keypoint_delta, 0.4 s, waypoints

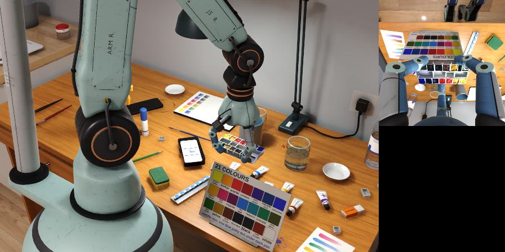R 107 633 844, 0 100 0, -40 0 92, 67, tips 0 -39 146, 33 18 146, -43 24 146. Base. Camera 1615, -1 56 83, 100 1 0

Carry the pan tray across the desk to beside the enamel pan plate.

R500500500494499515507499487t499504499i493503499m515491497 B498509500
